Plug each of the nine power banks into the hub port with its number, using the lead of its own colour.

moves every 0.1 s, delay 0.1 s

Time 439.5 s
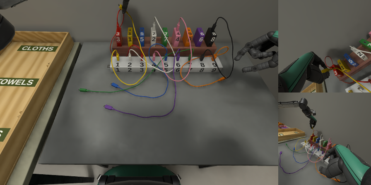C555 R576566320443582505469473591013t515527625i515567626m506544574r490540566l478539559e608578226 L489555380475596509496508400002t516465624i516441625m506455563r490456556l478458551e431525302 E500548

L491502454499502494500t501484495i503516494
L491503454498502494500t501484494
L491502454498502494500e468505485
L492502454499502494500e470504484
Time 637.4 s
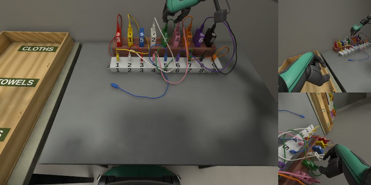C555 R533565380501584554400499503011t515528625i515566626m507543574r490540566l479539560e600533285 L401566304555582516486528405013t515472624i515433625m506456574r490460566l479461559e382523191 E500548

R502481486496505505500 L519504526502501509500t500498500i500501500m499500500r500500501
R505482482493508508500 L525506536502501512500t500495499i500504499r499500500
R507486481491510510500 L531508540502501516500t501485495i502514495m500500498r500500498l500500498
R507493483490511510500 L534508538503501518500t500501500i500499500m500500501r500501500l500501500
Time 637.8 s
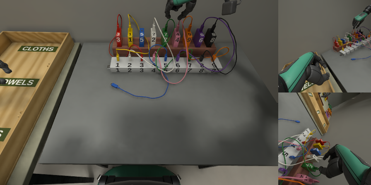C555 R534558374498587549401492511012t515527625i515567626m507543574r490540566l479539560e603532282 L409568316543589517480528406005t515467623i516438624m506457574r490460566l479461559e378519200 E500548

R506498485489511511500 L537508530504502518500t501493498i501506499m500500499r500500499l500500499
R506500486490511511500 L537508520504502518500t499510503i498491503m500500501r500500501l500500501
R506501486490511510500 L537509512504502518500l500500501
R507502486490511510500 L537508507504502518500m500500501
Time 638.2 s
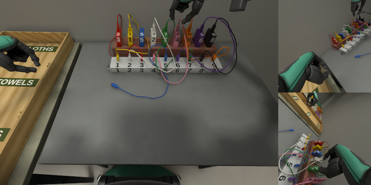C555 R536557367491592537406479528012t515527625i515567626m507543574r490540566l479539560e609532277 L424572326520596520471526408001t515465623i516441624m506457573r490460565l479461559e373512217 E500548

R508503486490511510500 L536508507504501518500
R508503486490511511500 L536508507504501518500
R509503485490511511500e514499481 L536509507504501518500
R511504483490511511500 L536510507504501518500
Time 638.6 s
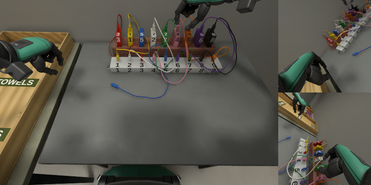C555 R539559361481595526416471546012t515527625i515567626m507543574r490540566l479539560e614533271 L439576328496597525462522410008t515470624i515437625m506456574r490460566l479461559e371522232 E500548

R514503482490511511500 L537510507504501519500
R516504480490511511500 L537510506504502519500
R521504477490511510500 L537510506503502519500
R527505474490511510500 L537511505503502519500
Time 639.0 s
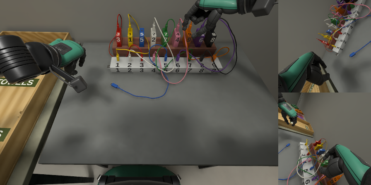C555 R544560352469594517430466563012t515527625i515567626m507543574r490540566l479539560e620533261 L453579331472591531455517412008t515470624i515437625m506456574r490460566l479461559e377545254 E500548

R534505470490511511500 L538513505503501519500
R538507466490511511500 L537516505503501518500
R540507464490511511500 L536524504503502518500
R540506464490511511500 L534532504503502518500
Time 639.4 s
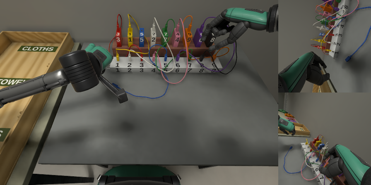C555 R559563337456589509449466579012t515527625i515567626m507543574r490540566l479539560e627530237 L469586333448577537450507414008t515470624i515437625m506456574r490460566l479461559e399564276 E500548

R539506465490511511500 L529540503503502516500e537517519
R538507467490510510500 L522545503502502513500
R530506473492508508500e497493466 L513539503502501508500
R520503482494505505500e498498476 L507527501501501504500
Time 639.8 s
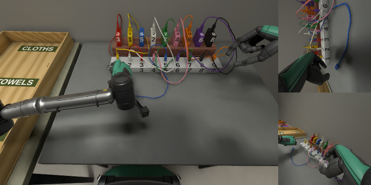C555 R574565323444583506466471589012t515527625i515567626m507543574r490540566l479539560e627524218 L478602335435564541448501415008t515470624i515437625m506456574r490460566l479461559e412570281 E500548

R510501491497502503500e499501488 L502514501
R504500497e499498498 L500505500
Re500500500 L500503500
L500500501500500500500
